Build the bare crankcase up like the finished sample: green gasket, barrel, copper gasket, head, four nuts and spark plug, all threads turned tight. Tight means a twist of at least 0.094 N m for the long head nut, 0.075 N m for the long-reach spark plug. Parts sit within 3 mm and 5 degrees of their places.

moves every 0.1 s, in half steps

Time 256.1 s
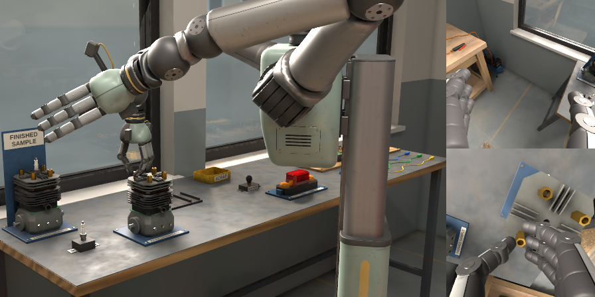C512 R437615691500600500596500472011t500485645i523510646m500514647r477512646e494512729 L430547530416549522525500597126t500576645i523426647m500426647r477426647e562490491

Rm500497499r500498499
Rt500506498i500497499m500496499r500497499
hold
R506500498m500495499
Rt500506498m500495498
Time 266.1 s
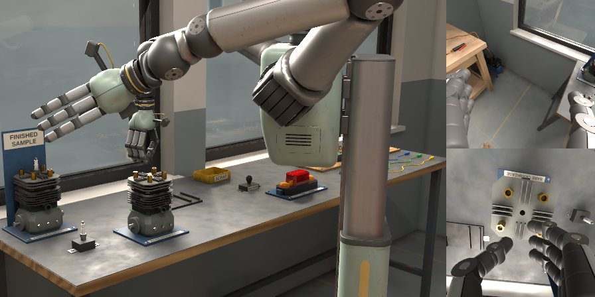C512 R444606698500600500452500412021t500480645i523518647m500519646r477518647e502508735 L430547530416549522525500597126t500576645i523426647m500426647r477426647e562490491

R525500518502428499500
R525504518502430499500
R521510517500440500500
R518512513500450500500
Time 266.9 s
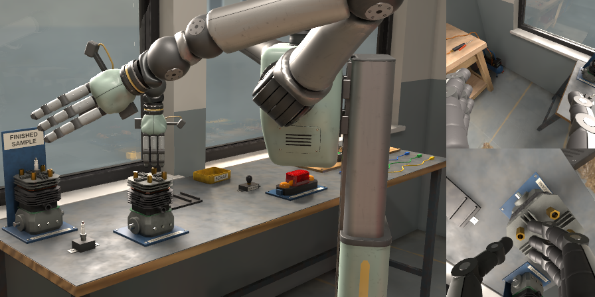C512 R450611703500600500510500400021t500480645i523518647m500519646r477518647e507509740 L430548530416549522525500597126t500576645i523426647m500426647r477426647e562490491

hold
hold
R502510496
R502520496t500501500i500498500m500499500r500498500
R500522497t500504500i500495500m500496500r500495500
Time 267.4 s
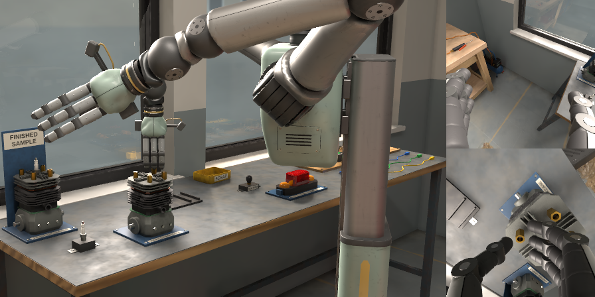C512 R450613703501600500509500400021t500480645i523518647m500519646r477518647e506510740 L430547530416549522525500597126t500576645i523426647m500426647r477426647e562490491

R500518497r500495500
R503510498t500504500i500495500m500496500r500495500
Rt500504500i500495500m500496500r500495500
Rt500504500m500496500
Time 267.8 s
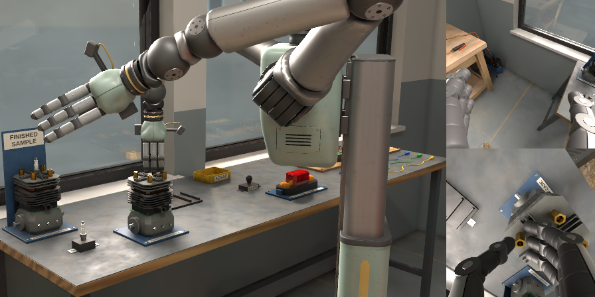C512 R450616703500600500509500400013t500484645i523512647m500514646r477512647e506512740 L430547530416549522525500597126t500576645i523426647m500426647r477426647e562490491

Rt500499500i500499500m500498500r500499500
Rt500504498i500499499m500499499r500498499
Rt500512494i500495497m500495497r500494497
R502500499t500521489i500490495m500490495r500490495
R502500499498502501500t500523488i500489495m500488495r500489495
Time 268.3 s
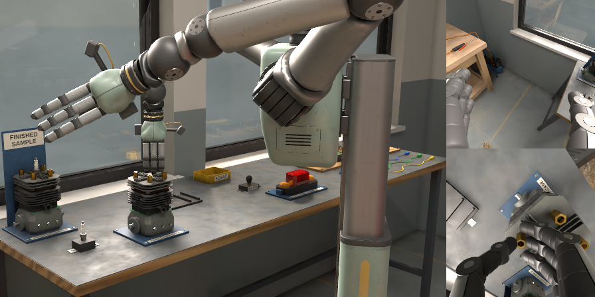C512 R449616704500600500509500400008t500488643i523506644m500513646r477506644e506512740 L430547530416549522525500597126t500576645i523426647m500426647r477426647e562490491

Rm500486495
Rt500519490m500484494
R502498493501504502500t500518491i500498500m500483494
R503498495501514502500m500482493
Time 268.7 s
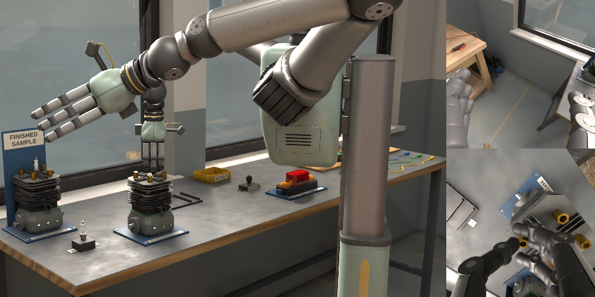C512 R449616704500600500507500400007t500490643i523499641m500515646r477499641e506512741 L430547530416549522525500597126t500576645i523426647m500426647r477426647e562490491

R503498495500526500500r500499500
R502498496500532500500i500499500
R503498498500530500500t500519490m500481493r500499500
R502498496500518500500i500499500r500499500
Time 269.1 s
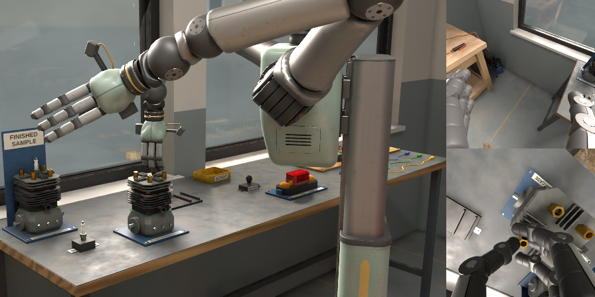C512 R450616704500600500487500401007t500491643i523498641m500516647r477498641e507513742 L430547530416549522525500597126t500576645i523426647m500426647r477426647e562490491

hold
hold
R502500496501514502500t500518491i500499500m500479492r500499500
R503500495501524502500e495502497
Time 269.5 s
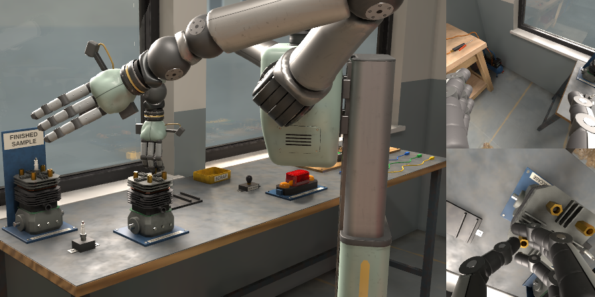C512 R450616704500600500481500402007t500491643i523497641m500516647r477497641e507514742 L430547530416549522525500597126t500576645i523426647m500426647r477426647e562490491

R505500496500528500500
R503500498500528500500
R502500496500518500500
R502500496i500499500m500477491r500499500
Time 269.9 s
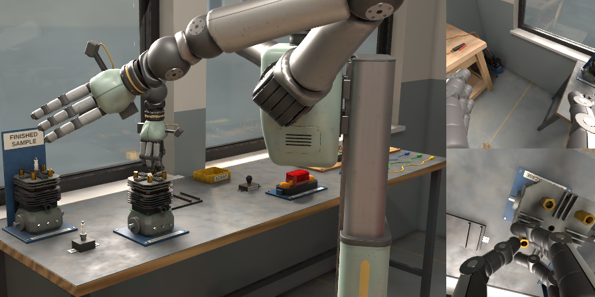C512 R450616704500600500464500407008t500491643i523497641m500516647r477496641e507514742 L430547530416549522525500597126t500576645i523426647m500426647r477426647e562490491

hold
hold
R502500496502512499500
R502500496502522499500
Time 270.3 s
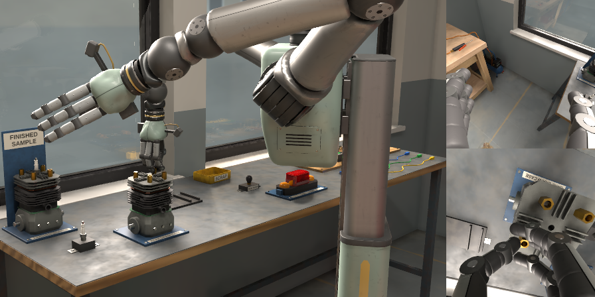C512 R450616704500600500459500409008t500491643i523496641m500517647r477496641e507514742 L430547530416549522525500597126t500576645i523426647m500426647r477426647e562490491

R500500497501516502500
Rm500476490
hold
R499502498
Rt500513494m500482493
R498500497t500505498m500493498
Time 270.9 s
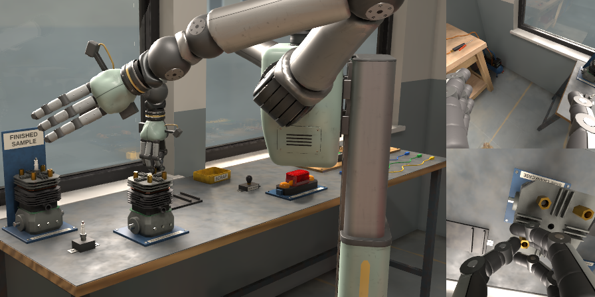C512 R450616704500600500455500411008t500491643i523496641m500517647r477496641e507515742 L430547530416549522525500597126t500576645i523426647m500426647r477426647e562490491

R499500496t500499500m500500501
R498500494i500501500m500501500r500501500
R498500494t500500499i500502500r500502500
R499500493t500500499m500501499
R499498493t500499499i500504500m500503499r500504500
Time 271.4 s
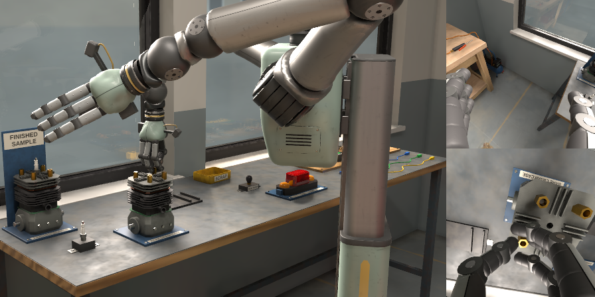C512 R450616704500600500455500411013t500488644i523497641m500518648r477497641e507514742 L430547530416549522525500597126t500576645i523426647m500426647r477426647e562490491

R498498491500500500500t500494500i500512503m500506500r500512503
Rt500491500i500517504r500517504
R501498494t500490500i500516504m500502499r500517504
Rt500492501i500512503m500499499r500512503
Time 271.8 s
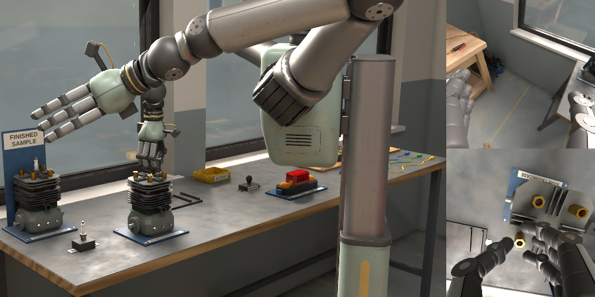C512 R449616703500600500455500411026t500480644i523512645m500523647r477511644e506514741 L430548530416549522525500597126t500576645i523426647m500426647r477426647e562490491

Rt500498501m500497500r500507502
Rt500502501i500504501m500497500
Rm500497500r500502501
hold
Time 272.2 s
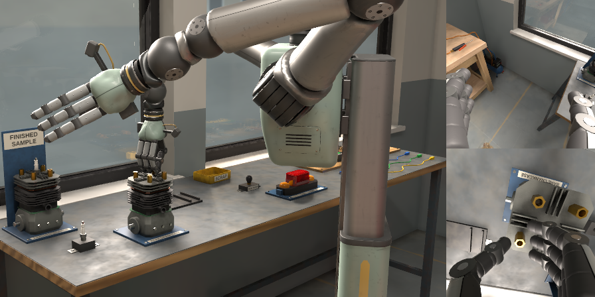C512 R449616703500600500455500411024t500478645i523518646m500520647r477518646e506514741 L430547530416549522525500597126t500576645i523426647m500426647r477426647e562490491

R502488496
R502468493500496500500t500501500m500499500
R502460480500480500500
R503464459502456499500e484474477
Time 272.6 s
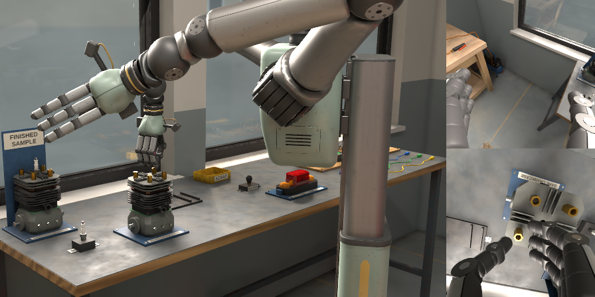C512 R449610702500600500461500408022t500480645i523518646m500519647r477518647e507512741 L430547530416549522525500597126t500576645i523426647m500426647r477426647e562490491

R501474443502436499500e474472467
R498484437500426500500e471480467
R500496439500426500500e469488468
R501504440500430500500e467494465
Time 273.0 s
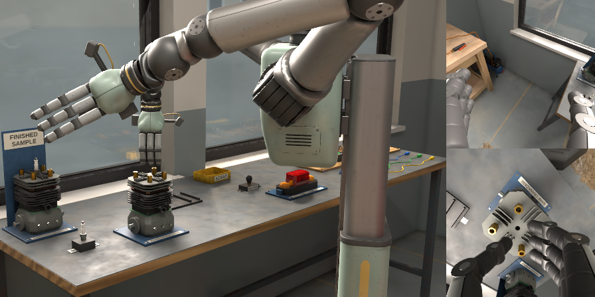C512 R449607690500600500511500401021t500480645i523518646m500519647r477518647e502506734 L430548530416549522525500597126t500576645i523426647m500426647r477426647e562490491

R503514449500446500500
R503524465500468500500
R502522480500486500500
R501510492
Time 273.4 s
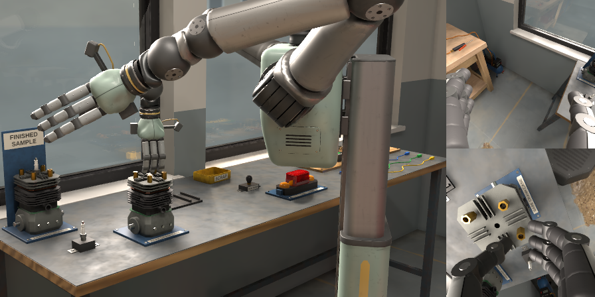C512 R449611682500600500538500407021t500480645i523518646m500519647r477518647e497507729 L430548530416549522525500597126t500576645i523426647m500426647r477426647e562490491

hold
R503500498
hold
R503506498
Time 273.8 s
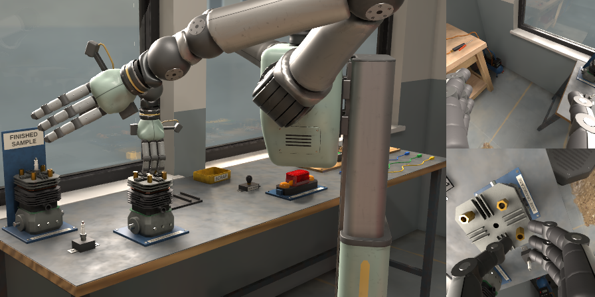C512 R449611682500600500538500407021t500480645i523518646m500519647r477518647e497507729 L430547530416549522525500597126t500576645i523426647m500426647r477426647e562490491

R500516497
R500522497t500503500i500497500m500496500r500496500
R502520496500502500500t500505500i500496500m500495500r500495500
R503512498t500505500i500495500m500495500r500494500
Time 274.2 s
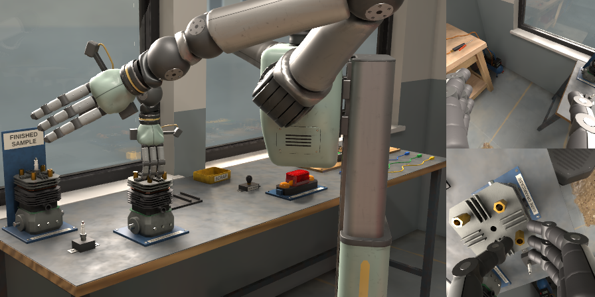C512 R449615682500600500537500407017t500482645i523517646m500516647r477516647e495509729 L430548530416549522525500597126t500576645i523426647m500426647r477426647e562490491

R503506498t500505500i500495500m500495500r500494500
Rt500505500i500495500m500495500
Rt500501500i500500499m500499500r500499500
Rt500504498i500500499m500498499r500499499
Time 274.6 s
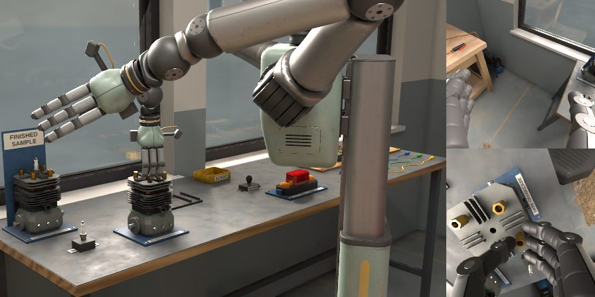C512 R449616682500600500537500407011t500484645i523512646m500513647r477511647e495510729 L430547530416549522525500597126t500576645i523426647m500426647r477426647e562490491

Rt500511494i500497498m500495497r500496497
R502500499t500520490i500492497m500490495r500491496
Rt500524487i500489496m500487494r500489495
R502498496500502500500t500522488
R502496496t500520489i500494498m500483493
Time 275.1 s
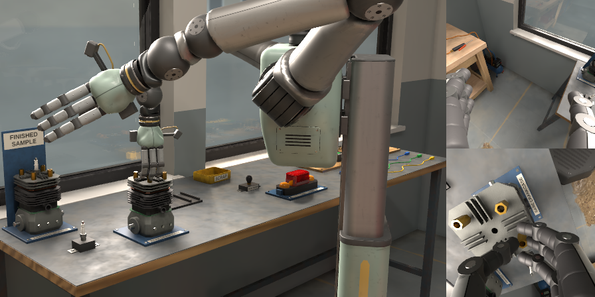C512 R448616683500600500536500407007t500489643i523503642m500514647r477501642e495510729 L430547530416549522525500597126t500576645i523426647m500426647r477426647e562490491

Rm500482493
R503498495500508500500t500519490m500481493
R502498496500520500500r500499500
R503498498500530500500
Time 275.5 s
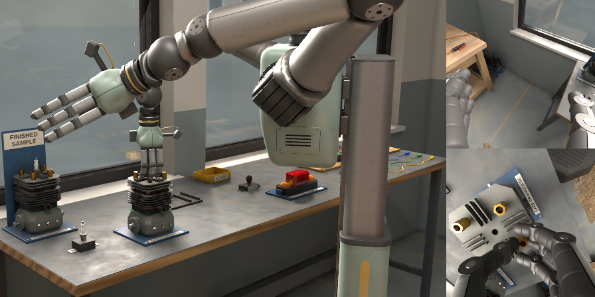C512 R448616683500600500530500405007t500490643i523500641m500515647r477499641e495510730 L430547530416549522525500597126t500576645i523426647m500426647r477426647e562490491

R503498498501532502500m500480492e498504501
R503498498501526502500
hold
R502498496500504500500
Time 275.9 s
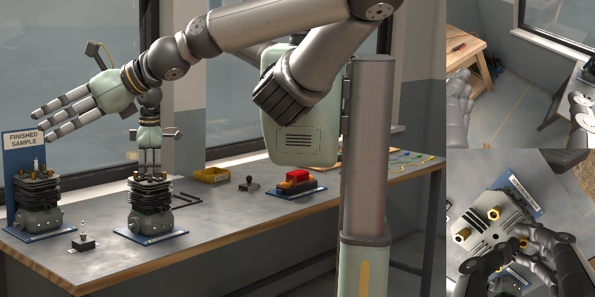C512 R449616683500600500513500401007t500490643i523500641m500515647r477499641e495511730 L430548530416549522525500597126t500576645i523426647m500426647r477426647e562490491

hold
hold
R502498496501514502500t500518491i500499500m500478491r500499500
R503498498501528502500
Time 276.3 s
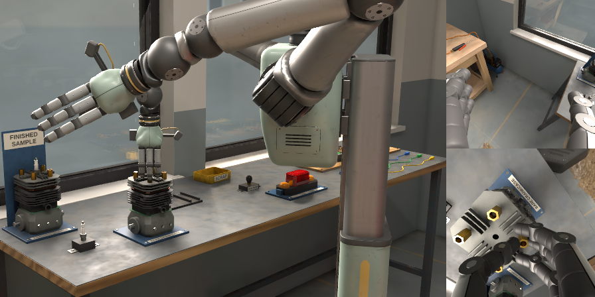C512 R449616683500600500509500400007t500490643i523500641m500515647r477498641e495511730 L430547530416549522525500597126t500576645i523426647m500426647r477426647e562490491

R503498498500532500500
R503500498502530499500
R502500496502520499500
hold
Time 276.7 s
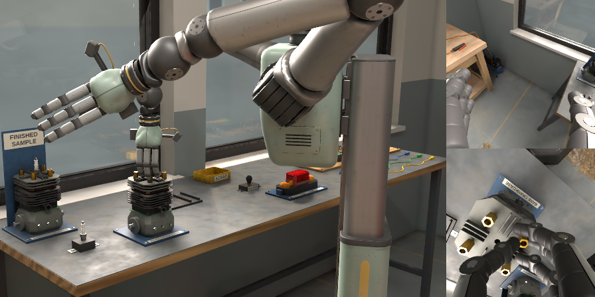C512 R449616683501600500489500401008t500490643i523499641m500516647r477498641e495512731 L430547530416549522525500597126t500576645i523426647m500426647r477426647e562490491

hold
R502498496t500514493m500482493
R502498493t500505498m500494498
Rt500499500m500501500
R502498493i500501500r500501500
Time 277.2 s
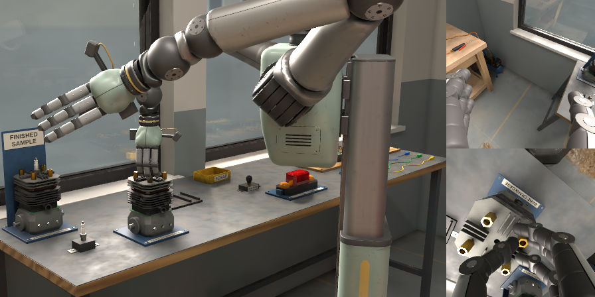C512 R449616683500600500489500401010t500489644i523499641m500516647r477498641e495512731 L430547530416549522525500597126t500576645i523426647m500426647r477426647e562490491

Rt500500499i500502500m500501500r500502500
R504498492t500500499m500501500
Rt500499499i500504500m500503500r500504500
Rt500494500i500511503m500506500r500512503
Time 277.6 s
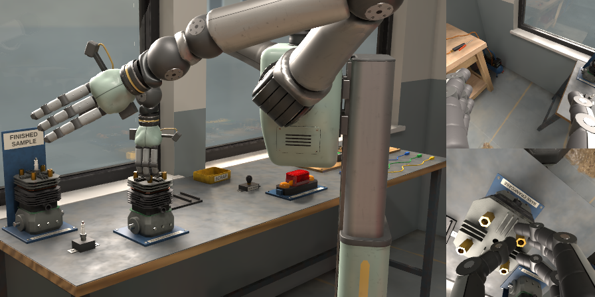C512 R448616682500600500488500401015t500485644i523501641m500518648r477500641e495512730 L430547530416549522525500597126t500576645i523426647m500426647r477426647e562490491

R503498495t500493500i500514504m500504499r500515504
Rt500492500i500513504m500501499r500514504
Rt500496500i500509503m500498499r500510503
Rt500499501i500506502m500498500r500506502
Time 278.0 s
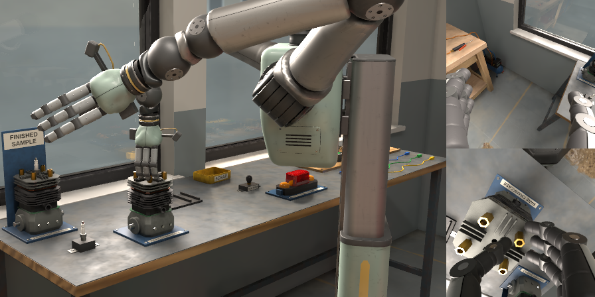C512 R449615682500600500489500401025t500478644i523515645m500521647r477515645e495512730 L430547530416549522525500597126t500576645i523426647m500426647r477426647e562490491

Rr500504501
hold
R503490498t500501500
R502470496500500503500
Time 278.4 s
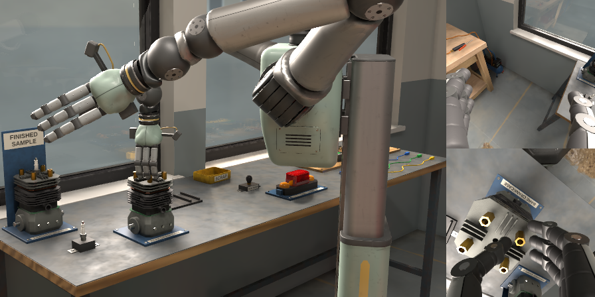C512 R449614682500600500489500401023t500479645i523518647m500519647r477519646e495512730 L430548530416549522525500597126t500576645i523426647m500426647r477426647e562490491

R490460490501492507500
R471466480502480516500e498482488
R452480469504464527500e494486487
R441500465506452536500e491498489
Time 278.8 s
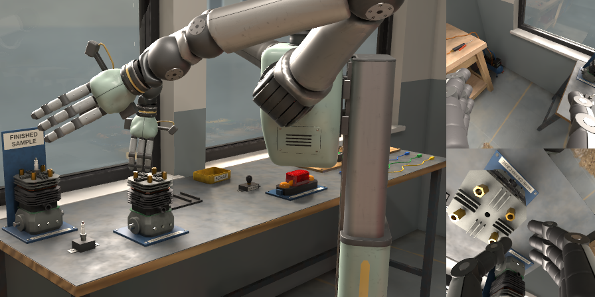C512 R440608677485599500508501400023t500479645i523519647m500519647r477519646e496507729 L430547530416549522525500597126t500576645i523426647m500426647r477426647e562490491

R437516463510444535500
R437528466514438527500
R436534464518434519500
R438536465519432511500
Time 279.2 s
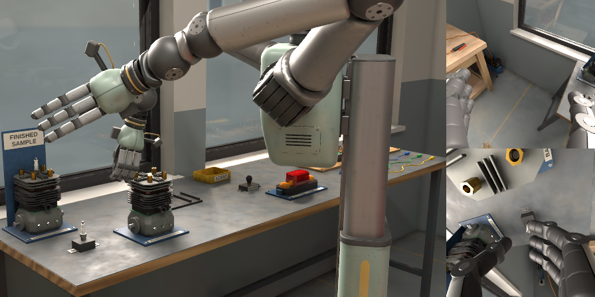C512 R426614670468595499551516416023t500479645i523519647m500519647r477519646e490509723 L430547530416549522525500597126t500576645i523426647m500426647r477426647e562490491

R438540465521430504500
R437544466522430498500e454542452
R442550469520434487500e450546438
R445554472518438471500e443542403
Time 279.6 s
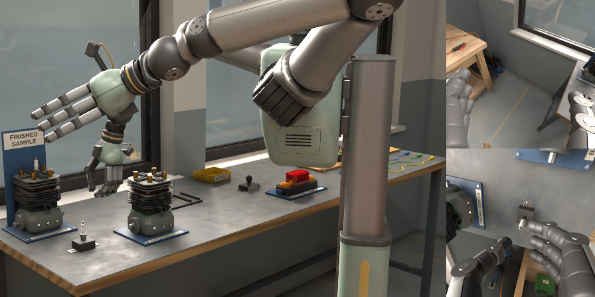C512 R413625664476597498586521454023t500479645i523519647m500519647r477519646e480516711 L430547530416549522525500597126t500576645i523426647m500426647r477426647e562490491

R448554473513448464500e441552381
R456552477509460467500e449574382
R469552481506472472500e462582392
R486544488502486486500e481574428
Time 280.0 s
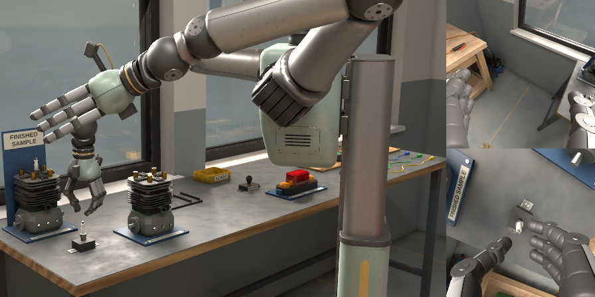C512 R404637659500600500598500480023t500479645i523519647m500519647r477519646e470528687 L429548530416549522525500597126t500576645i523426647m500426647r477426647e562490491

R496532495e490556465
R502516503501500502500e496532485 Le477494493
R504506502
hold
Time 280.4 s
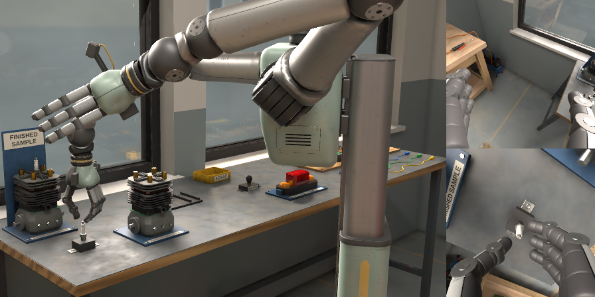C512 R404640659500600500598500481023t500479645i523519647m500519647r477519646e469535684 L430548530416549522525500597126t500576645i523426647m500426647r477426647e562490491

hold
hold
hold
hold
R506500501
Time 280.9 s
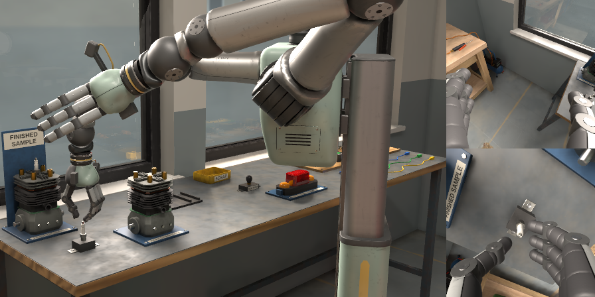C512 R404640659499600500598501481023t500479645i523519647m500519647r477519646e469534684 L430547530416549522525500597126t500576645i523426647m500426647r477426647e562489491

hold
hold
R502512496t500501500i500499500m500499500
R503528495t500502499e497546477
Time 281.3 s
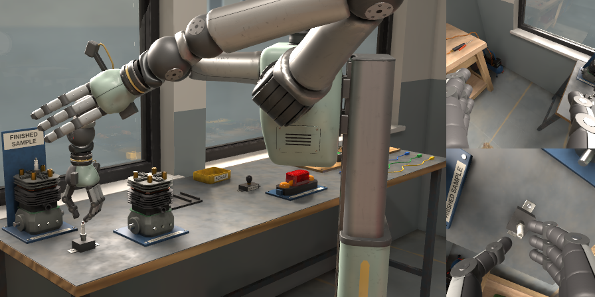C512 R404641660499600500598501481022t500479645i523518647m500519647r477519646e469535684 L430547530416549522525500597126t500576645i523426647m500426647r477426647e562489491

R505536496500500497500t500504499i500498500m500498500r500499500e497552477 Le479498496
R504536499t500501500i500499500m500499500r500501500
R506528498t500503500i500499500m500498500r500499500
R503510498t500500501i500501500m500499500
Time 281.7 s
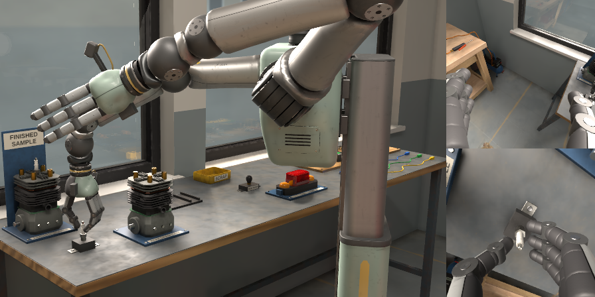C512 R404648659501600500598499481019t500481645i523517647m500518647r477519646e469542681 L430548530416549522525500597126t500576645i523426647m500426647r477426647e562490491

R506508498
R504502499t500499500
Rm500501500
Rt500502500i500498500m500498500
Rt500505500i500495500m500495500r500496500
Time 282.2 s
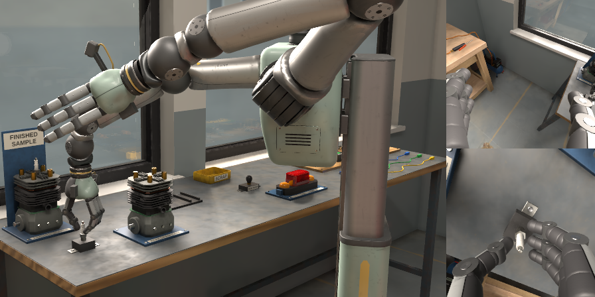C512 R404649659501600500598499481018t500481645i523518647m500517647r477518646e469543681 L430548530416549522525500597126t500576645i523426647m500426647r477426647e562489491

hold
Rt500505500i500495500m500495500r500496500
Rt500505500i500495500m500495500r500496500
Rt500505500i500495500m500495500r500496500
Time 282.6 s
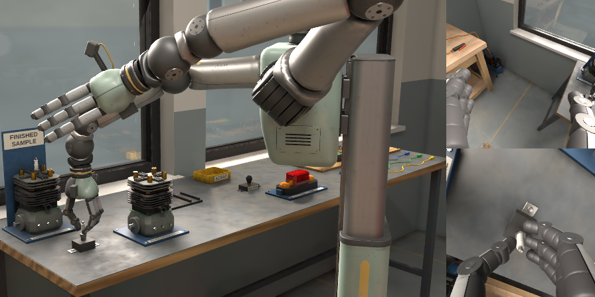C512 R404649659501600500598499481008t500486645i523512647m500512647r477514646e469543681 L430547530416549522525500597126t500576645i523426647m500426647r477426647e562489491

Rt500500499i500495500m500499500r500496501
Rt500499499i500495500r500496500
Ri500495500r500495500
Rr500494500
